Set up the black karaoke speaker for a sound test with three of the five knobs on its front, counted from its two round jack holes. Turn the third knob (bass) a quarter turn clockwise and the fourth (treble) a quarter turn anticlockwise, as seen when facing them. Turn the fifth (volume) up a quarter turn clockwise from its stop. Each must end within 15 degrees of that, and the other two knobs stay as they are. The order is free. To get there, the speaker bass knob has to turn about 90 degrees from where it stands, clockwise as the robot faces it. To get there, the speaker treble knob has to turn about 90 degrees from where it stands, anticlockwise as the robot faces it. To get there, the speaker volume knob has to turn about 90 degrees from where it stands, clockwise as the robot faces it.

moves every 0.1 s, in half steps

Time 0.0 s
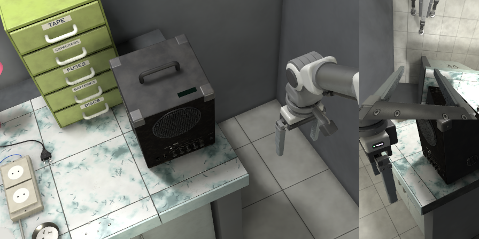C553 R542728400500600500408500460080e570619333

hold
R486510503503504503500
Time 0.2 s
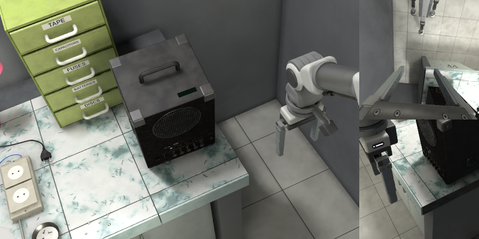C553 R542728400500600500408500460080e570619333

R465528508510510508495
R430556517520520514500
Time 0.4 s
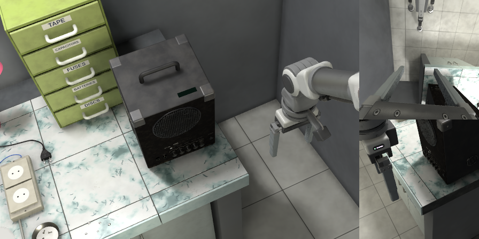C553 R537732401496600505407498465075e569620334

R397582526530532524490
R377596533535538532500
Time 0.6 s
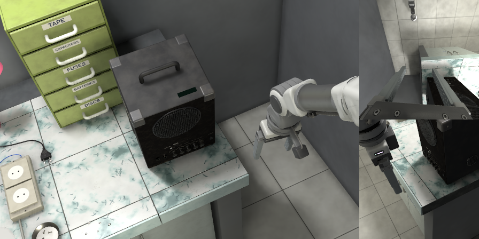C553 R525741404488598517403493476070e565621336

R371598537539542538496
R375594537540542542500
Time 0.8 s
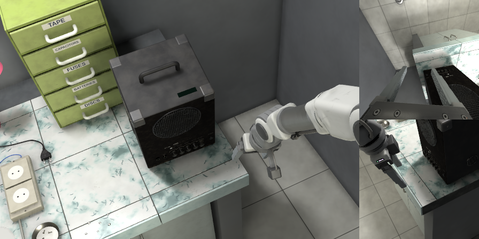C553 R512752408479592533402482489066e557625341

R382588537539540544495
R396578540538538546500
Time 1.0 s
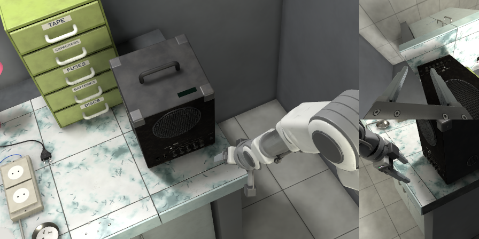C553 R500761412471582548406467500061e545632344

R408568541538536546496
R421558539538536548500
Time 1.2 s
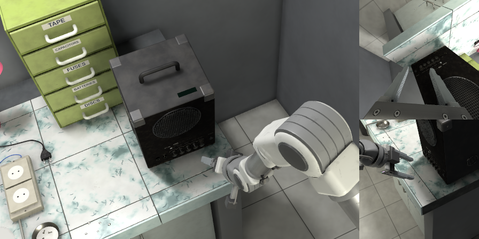C553 R491768416465570563413451506057e534642348

R430552538537534550495
R443544539534532551500
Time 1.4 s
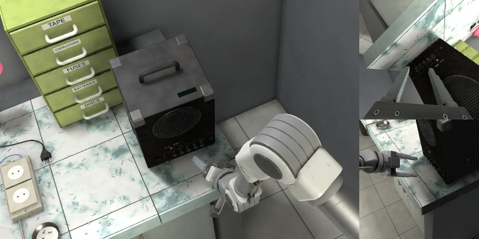C553 R484773420462554575424435509052e525654351

R454534536534530551500
R467524531531526548500
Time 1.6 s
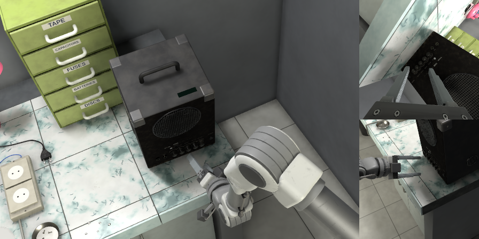C553 R479776424463538585438422508052e519666355

R480518525527520542496
R489510519522514534500
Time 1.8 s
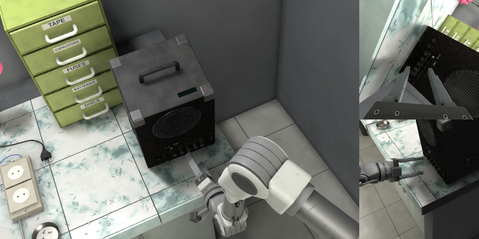C553 R477778426464525590451413504048e515676357

R494506515514510525500
R497502509509504516500
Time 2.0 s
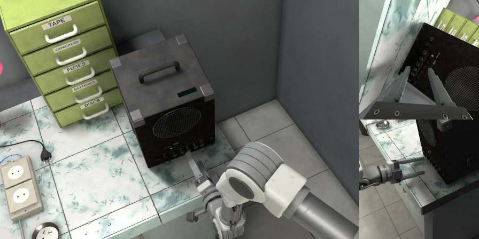C553 R477778428465518592458409501048e514682358

R499502504505502508500
hold
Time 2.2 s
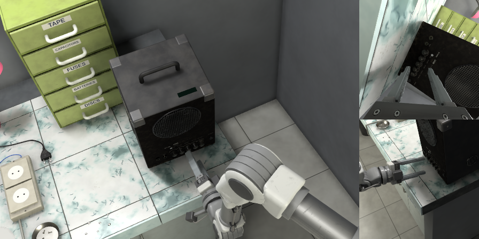C553 R477778428465515592460408500048e514685359

hold
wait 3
R495506513502500501493
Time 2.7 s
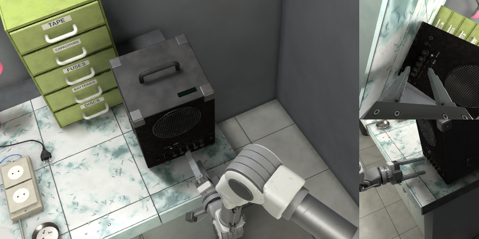C553 R477778428465516592460408500048e514685359

R490512526506500502482
R487514534508500503500
